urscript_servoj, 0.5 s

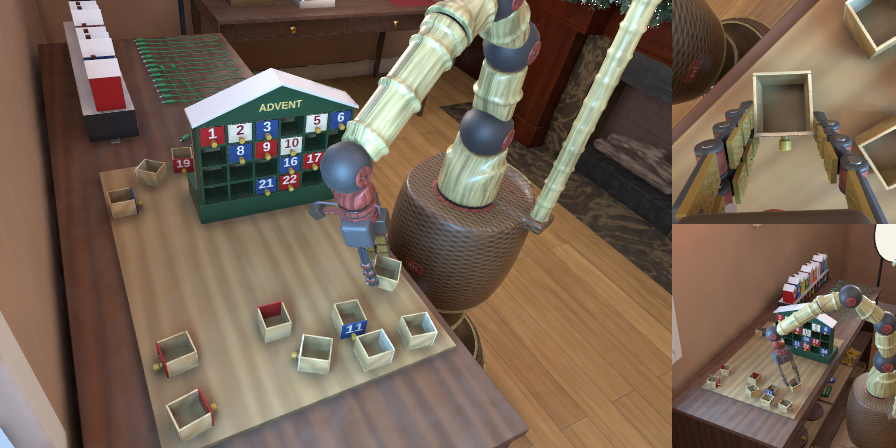R joints -4 9 34 85 8 73 -121, 506 72 92, -35 12 -93, 81 53 -24, 49. Torso joints 138. Camera 1095 444 778, -58 -48 -65, -70 70 11
servoj([-0.0676, 0.1485, 0.5862, 1.4813, 0.1467, 1.2729, -2.1169])
rq_move(160)
set_torso([0.138])

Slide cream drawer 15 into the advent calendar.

servoj([-0.0497, 0.1235, 0.5672, 1.4975, -0.0136, 1.2565, -1.2826])
rq_move(171)
